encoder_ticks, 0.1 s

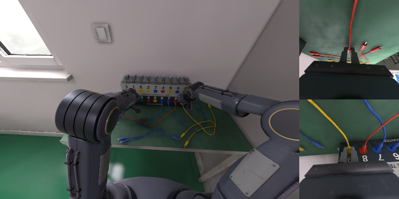R joints -8 23 3 94 -38 40 29, 578 -193 857, 51 0 -86, 0 100 0, 10. L joints -54 38 -52 100 -30 61 106, 465 252 821, 7 57 -82, -99 13 1, 11. Torso joints 312. Base. Camera 56 5 1334, 75 5 -66, 6 -100 0
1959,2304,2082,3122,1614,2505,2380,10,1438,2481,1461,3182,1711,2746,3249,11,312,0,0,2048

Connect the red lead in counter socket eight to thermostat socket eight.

1959,2303,2083,3123,1615,2503,2380,22,1399,2464,1458,3162,1697,2789,3237,0,313,0,0,2048
